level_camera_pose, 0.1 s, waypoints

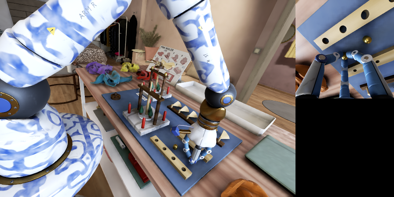R 212 379 318, 0 100 0, 43 0 90, 11, tips 0 -13 146, 11 6 146, -12 7 146. Base. Camera 408, 7 47 88, 99 -14 0
R553595330500600500543500590011t500500500i500500500m500500500 B500500500

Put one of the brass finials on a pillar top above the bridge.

R553595330500600500544500590000t500512494i485491491m515491491
